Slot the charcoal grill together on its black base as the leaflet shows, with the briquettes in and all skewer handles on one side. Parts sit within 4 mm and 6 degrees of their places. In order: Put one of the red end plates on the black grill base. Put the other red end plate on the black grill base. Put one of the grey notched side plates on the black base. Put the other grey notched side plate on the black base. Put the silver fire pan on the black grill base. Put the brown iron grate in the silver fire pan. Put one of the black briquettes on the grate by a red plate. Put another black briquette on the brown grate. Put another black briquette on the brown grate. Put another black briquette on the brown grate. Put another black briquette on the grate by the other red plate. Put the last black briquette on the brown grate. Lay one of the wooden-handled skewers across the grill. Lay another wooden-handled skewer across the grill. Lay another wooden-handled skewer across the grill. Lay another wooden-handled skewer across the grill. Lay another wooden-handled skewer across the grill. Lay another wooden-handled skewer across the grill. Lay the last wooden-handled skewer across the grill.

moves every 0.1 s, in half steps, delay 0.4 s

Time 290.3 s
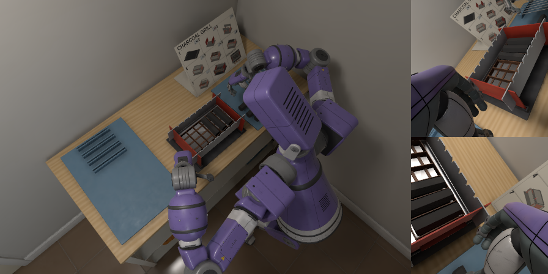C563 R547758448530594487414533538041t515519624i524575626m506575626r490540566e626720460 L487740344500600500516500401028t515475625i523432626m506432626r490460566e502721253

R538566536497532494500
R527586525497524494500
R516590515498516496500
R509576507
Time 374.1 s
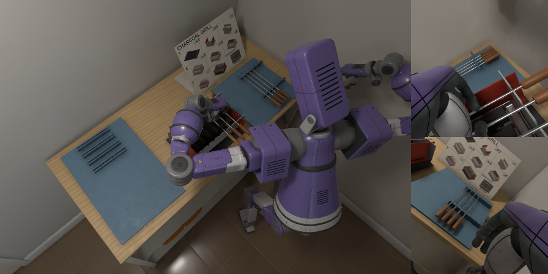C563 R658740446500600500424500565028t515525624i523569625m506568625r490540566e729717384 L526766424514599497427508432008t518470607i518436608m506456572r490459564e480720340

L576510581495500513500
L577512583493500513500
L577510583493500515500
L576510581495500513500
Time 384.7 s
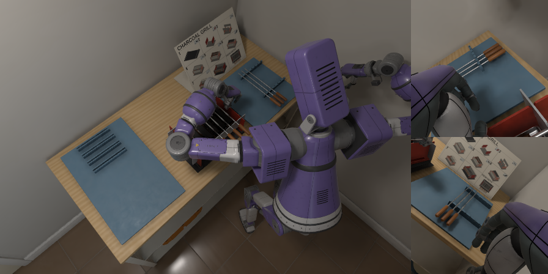C563 R658740446501600500424500565028t515525624i523569625m506568625r490540566e729717384 L540768440501600491427495432009t518470606i518436607m507456574r490460566e481730369

L578512581495500513500e572496613
L576510581493500513500e581492606
L579512583493500513500e590492600
L577514585495500513500e597490589
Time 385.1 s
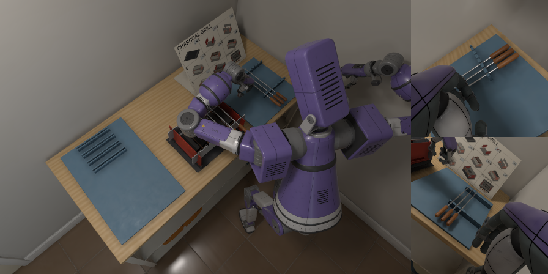C563 R658741446501600500424500565028t515525624i523569625m506568625r490540566e729717384 L556770457492599486428485433009t518470606i518436607m507456574r490460566e492734396

L577522583495500513500
L572534579495500511500
L563554568495500511500
L550566555497500508500
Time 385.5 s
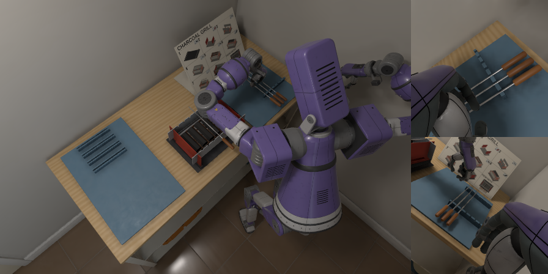C563 R658741446501600500424500565028t515525624i523569625m506568625r490540566e729717384 L572773474483597480430474433009t518470606i518436607m507456574r490460566e511732417

L532566535
L514556517
L500532504502500500500
L498512500
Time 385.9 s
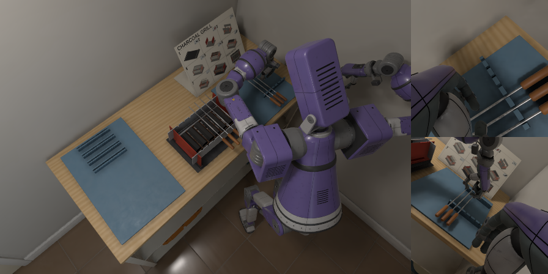C563 R658741446500600500424500565028t515525624i523569625m506568625r490540566e729717384 L586782488476594476432466435009t518470606i518436607m507456574r490460566e533733428

hold
hold
L498516500
L498530500
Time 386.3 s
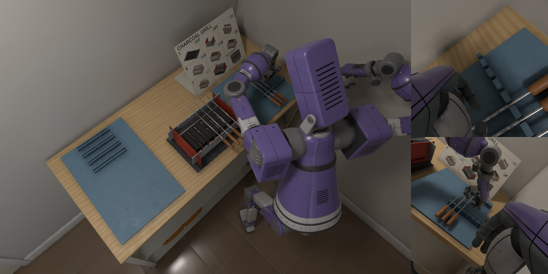C563 R658740446500600500424500565028t515525624i523569625m506568625r490540566e729717384 L587789490475594476433466435009t518470606i518436607m507456574r490460566e536736429

L498538498
L500534500
L500522500
L500508500
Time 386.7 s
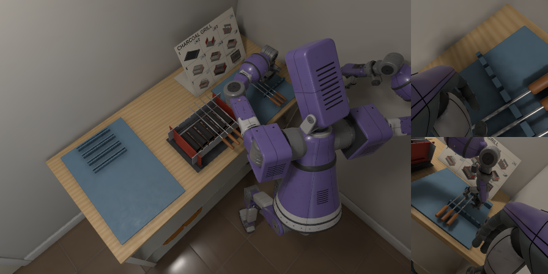C563 R658740446500600500424500565028t515525624i523569625m506568625r490540566e729717384 L587793490475594476433466434009t518470606i518436607m507456574r490460566e536738428

hold
hold
Lt500497500i500502500
Lt500495500i500504500
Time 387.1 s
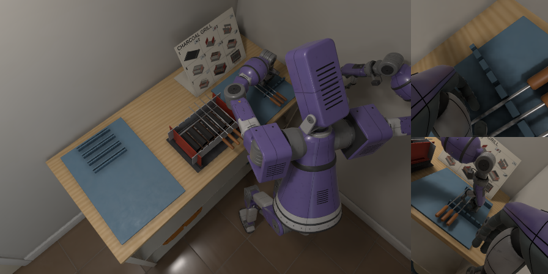C563 R658740446500600500424500565028t515525624i523569625m506568625r490540566e729717384 L587797490475594477433466435009t518470606i518436607m507456574r490460566e537741428

Li500504500
Li500505500
Li501505500
Lt500499500i501505500
Lt500498500i501505500
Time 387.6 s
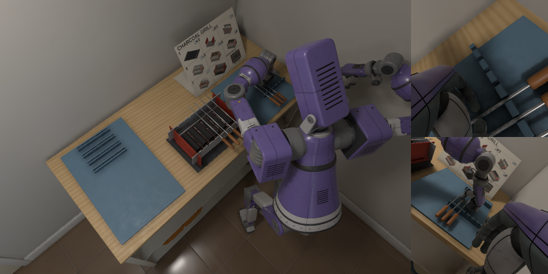C563 R658740446500600500424500565028t515525624i523569625m506568625r490540566e729717384 L587797490475594477433466435003t518466606i518439608m507456574r490460566e537741428

Lt500497500i500505500
Lt500497500i500504500
Lt500502500i499500500
Lt501498498i501503498
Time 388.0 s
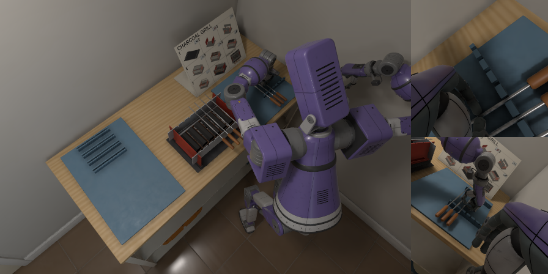C563 R658740446500600500424500565028t515525624i523569625m506568625r490540566e729717384 L587797490475594477433466435000t518464606i519445608m507456574r490460566e537741428

Lm500500498r500500498
Lt500496498i501504498m500500497
Li501504498m500500497r500500497
Lt500496498i501505497m500500497
Lt500495498m500500497r500499498
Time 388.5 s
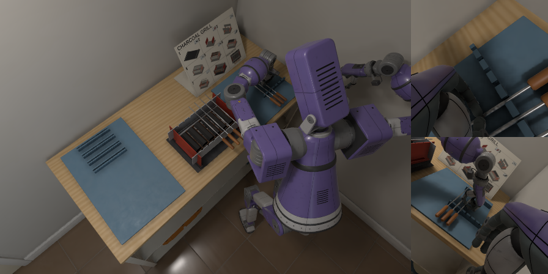C563 R658740446500600500424500565028t515525624i523569625m506568625r490540566e729717384 L587797490475594477433466435000t518463606i519448608m507456574r490460566e537741428

Lt500494498i500506497r500499498
L500496500t500494497i500507496m500500498r500499498
L500480500t501493497m500500498r500499498e498482504
L500458500t501492496i502508495r500499498
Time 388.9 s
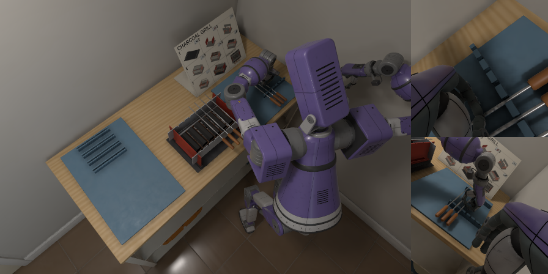C563 R658740446500600500424500565028t515525624i523569625m506568625r490540566e729717384 L587797490475594477433466434000t518463606i520448608m507456570r490460562e537741428

L498430498
L495410494t501491495i502509494m500500498r500500498
L484394485500500498500
L473402471501500494500t501490494i502511493r500500498
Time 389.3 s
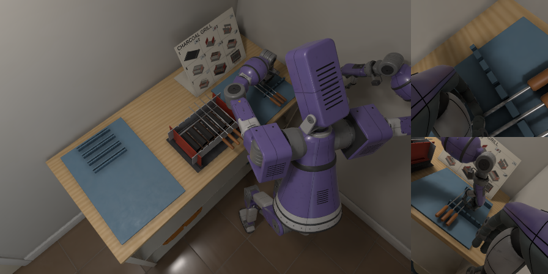C563 R658740446500600500424500565028t515525624i523569625m506568625r490540566e729716384 L587794490475594477433466434000t518462606i519448608m507456567r490458560e536738428

L455414452503500492500e418470468
L441436436505500489500t501488494m500499498r500499499e403484453
L430456425505500487500e393498436
L426478419505500485500e396512424
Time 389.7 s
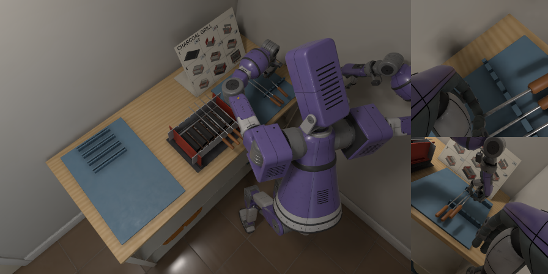C563 R658741446500600500424500565028t515525624i523569625m506568625r490540566e729716384 L585776488476594477432467434000t518462606i519448608m507456565r490458558e530730428

L423492417504500483500e399520412
L421498415504500483500e403520399
L423500415505500485500
L421500413507500485500
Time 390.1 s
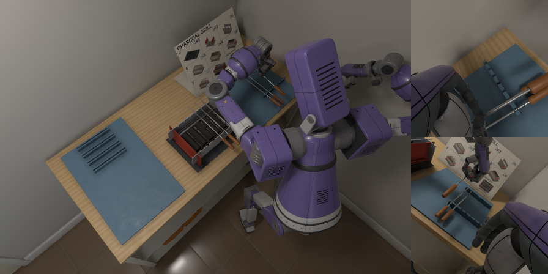C563 R658740446500600500424500565028t515525624i523569625m506568625r490540566e729717384 L573764475484597482430476433000t518462607i519448608m507455563r490457556e509728416

L423502415507500485500
L421502415504500483500
L421500415504500483500
L423500417505500485500
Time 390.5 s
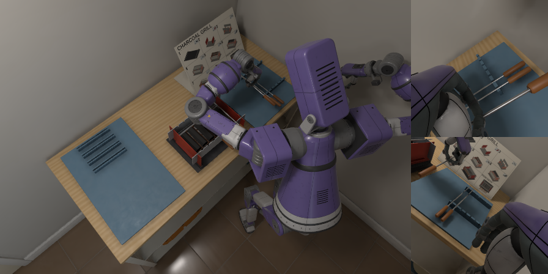C563 R658740446500600500424500565028t515525624i523569625m506568625r490540566e729717384 L557763457495599486428487432000t518462607i519448608m507455563r490457556e490732394

L421500415507500485500
L423500417507500485500
L423500417506500483500
L430500425505500485500
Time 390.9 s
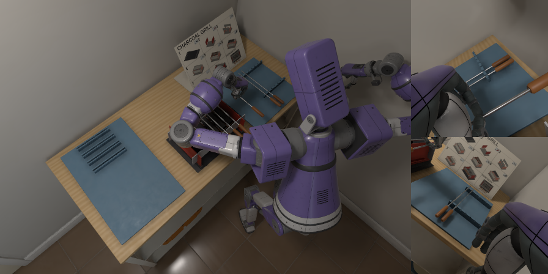C563 R658741446500600500424500565028t515525624i523569625m506568625r490540566e729717384 L541763440506599491427498432000t518462607i519448608m507455563r490457556e480730365

L442500439503500490500
L460500458503500492500e517478450
L478500478
hold
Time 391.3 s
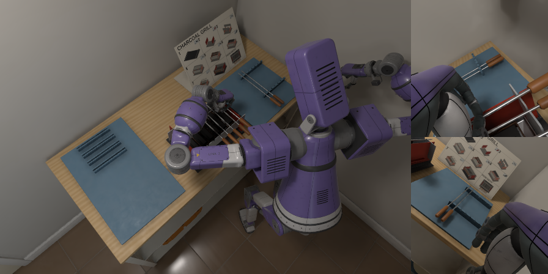C563 R658740446500600500424500565028t515525624i523569625m506568625r490540566e729717384 L525763423517598496427510432000t518462607i519448608m507455563r490457556e481717337

hold
hold
B499502500
B495509500
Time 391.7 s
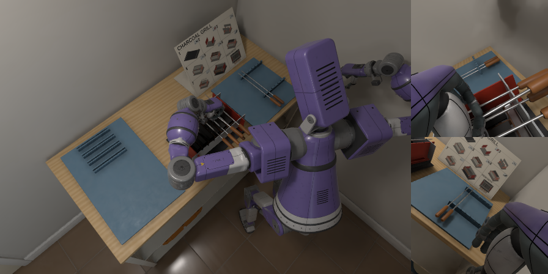C563 R658740446500600500424500565028t515525624i523569625m506568625r490540566e729717384 L518763416522598498428515432000t518462607i519448608m507455563r490457556e483714330

B490517499
B485525499
B482529499
B482530499
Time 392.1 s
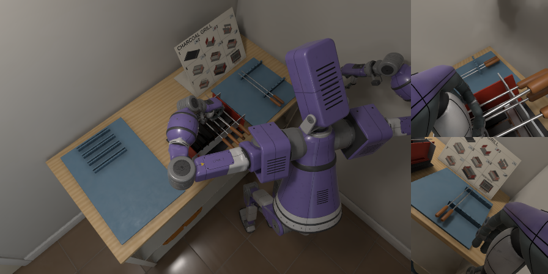C563 R658741446500600500424500565028t515525624i523569625m506568625r490540566e728717383 L518763416521598498428514432000t518462607i519448608m507455563r490457556e482714329

B485525499
B489517499
B495508500
hold
